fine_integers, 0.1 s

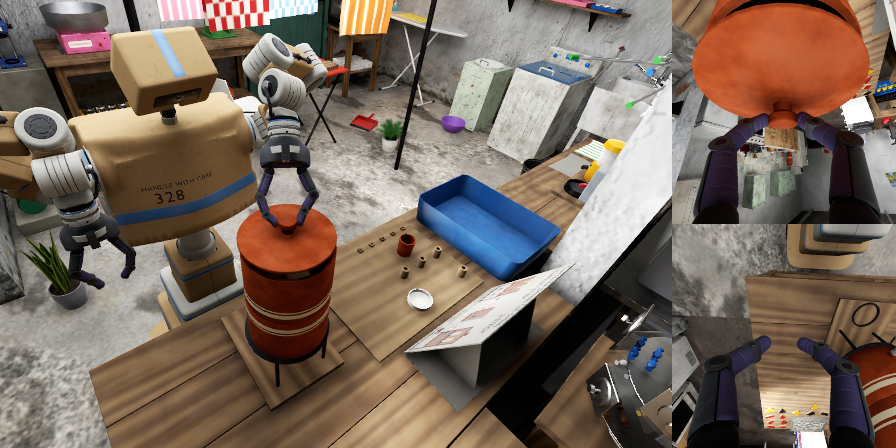R 311 -257 305, 12 0 -99, 0 100 0, 30, tips 0 -23 146, 0 23 146. L 514 40 473, 56 -31 -77, 49 87 1, 29, tips 0 22 145, 0 -23 146. Base. Camera 948 -236 907, -56 51 -65, 62 78 9
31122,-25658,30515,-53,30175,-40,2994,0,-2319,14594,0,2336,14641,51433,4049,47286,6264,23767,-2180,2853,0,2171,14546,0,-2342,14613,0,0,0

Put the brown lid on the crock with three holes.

31125,-25635,30520,-51,30177,-28,3029,0,-2278,14516,0,2330,14635,51538,4309,46517,6232,23745,-2267,1359,0,-599,13256,0,1703,12430,-2,0,-1
